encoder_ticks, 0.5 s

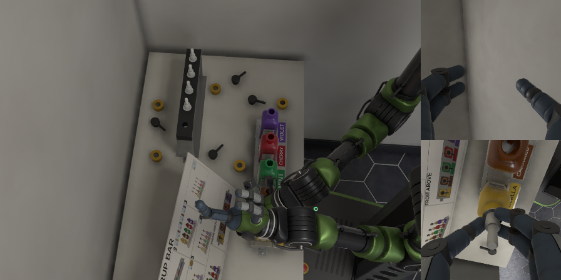R joints -60 7 99 -22 -69 -149, 360 185 205, 4 2 -100, -87 -50 -5, 7, tips 0 -13 145, 12 13 147, -12 10 146. L joints 15 -18 142 0 -12 1, 462 324 691, 45 12 88, 85 23 -47, 63, tips 0 41 146, 12 -40 147, -12 -40 146. Torso joints 793. Base. Camera 393 579 1548, 13 -39 -91, -96 -29 -1
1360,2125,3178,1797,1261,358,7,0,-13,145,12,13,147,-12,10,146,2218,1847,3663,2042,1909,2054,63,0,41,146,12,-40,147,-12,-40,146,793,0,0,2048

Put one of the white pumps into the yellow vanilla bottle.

1360,2126,3176,1796,1263,359,16,0,-18,145,12,17,147,-12,16,146,2218,1847,3663,2043,1909,2054,63,0,41,146,12,-40,147,-12,-39,146,793,0,0,2048
